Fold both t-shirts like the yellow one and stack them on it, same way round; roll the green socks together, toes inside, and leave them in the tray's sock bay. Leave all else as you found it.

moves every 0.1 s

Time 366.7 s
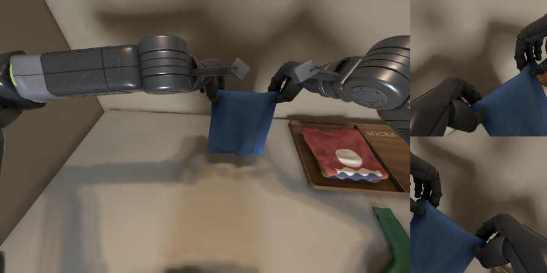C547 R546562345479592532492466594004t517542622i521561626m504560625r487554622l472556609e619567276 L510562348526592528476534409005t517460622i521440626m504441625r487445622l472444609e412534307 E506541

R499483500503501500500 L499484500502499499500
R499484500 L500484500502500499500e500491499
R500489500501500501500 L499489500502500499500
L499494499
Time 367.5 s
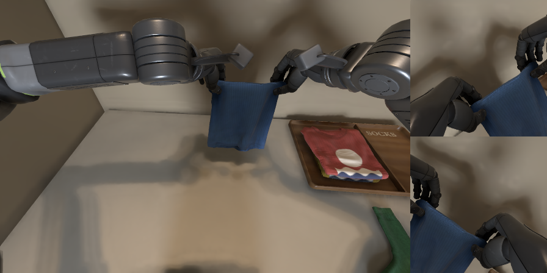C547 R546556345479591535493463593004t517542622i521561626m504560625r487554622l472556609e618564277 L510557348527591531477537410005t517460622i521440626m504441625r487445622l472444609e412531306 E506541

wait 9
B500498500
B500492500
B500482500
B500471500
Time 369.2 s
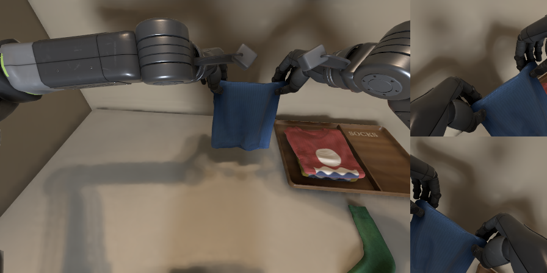C547 R549555345480592535492463593004t517542622i521561626m504560625r487554622l472556609e628566275 L513556348529591531478537410005t517460622i521440626m504441625r487445622l472444609e423531306 E506541

Lt499494498 B501433501
Lt500492497i499508497 B500434499
Lt499493498 B500435499
Lt499494498i499507498 B500440500
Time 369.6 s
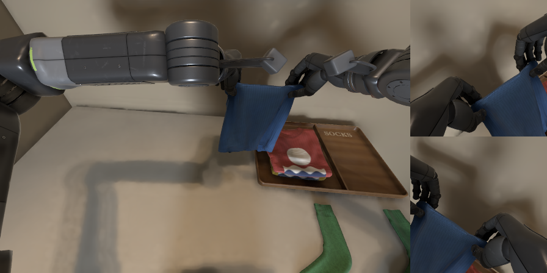C547 R556557344478591535494463593004t517542622i521561626m504560625r487554622l472556609e631567268 L520557346526592531477537410004t517460622i521440625m504441625r487445622l472444609e429530308 E506541

R487501502 Lt500492497i500508497m500504498 B500447500
Lt500492498i500507498r500501500 B500453500
Lt499494498m501503499 B501458500
B501465500
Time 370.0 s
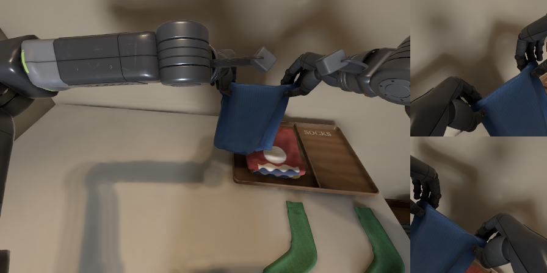C547 R555556344479591535493463593004t517542622i521561626m504560625r487554622l472556609e634566269 L519557347527591531478537410004t517460623i521440626m504441625r487446622l472444609e430530308 E506541

Ll500501500 B500473499
Lt499493498 B500483499
hold
hold
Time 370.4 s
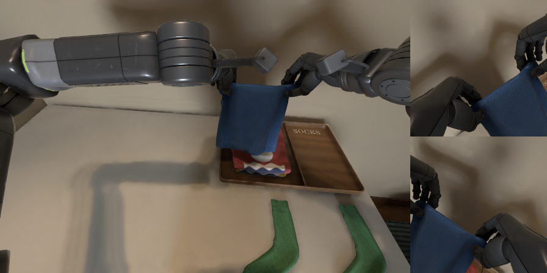C547 R554556344479591535493463593004t517542622i521561626m504560625r487554622l472556609e631567270 L518557347527591531477537410004t517460623i521440626m504441625r487446622l472445609e428530308 E506541

Lm500504499r500501499
hold
Li500508498
hold
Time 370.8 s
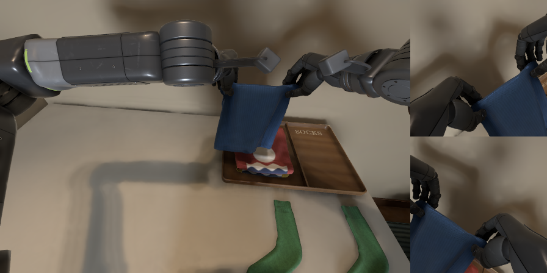C547 R555556344479591535493463593004t517542622i521561626m504560625r487554622l472556609e634567269 L520557347527591531478537410004t517460623i521440626m504441626r487447621l472445609e431530308 E506541

Lr500501500
Lt499492497m500504498l500501500
Li499508497
hold
